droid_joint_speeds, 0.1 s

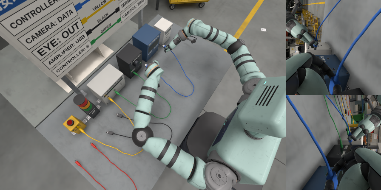R joints 64 69 -31 90 120 -72 -54, 629 -266 104, 58 0 -82, 0 100 0, 6, tips 15 25 90, 15 51 92, 6 37 53. L joints 96 32 -62 81 86 -61 -12, 629 -80 103, 58 1 -82, -1 100 0, 6, tips 15 -25 90, 15 -51 91, 6 -37 53. Torso joints 165. Base. Camera 377 329 821, 22 -32 -92, -79 -61 2

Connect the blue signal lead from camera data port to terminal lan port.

[0.00, 0.00, 0.00, 0.00, 0.00, 0.00, 0.00, 1.00, 0.000, 0.000, 0.000, 0.000, 0.000, 0.000, 0.000, 0.000, 0.000, 0.00, 0.01, 0.00, 0.01, 0.00, 0.00, 0.00, 1.00, 0.000, 0.000, 0.000, 0.000, 0.000, 0.000, 0.000, 0.000, 0.000, 0.000, 0.000, 0.000, 0.00]
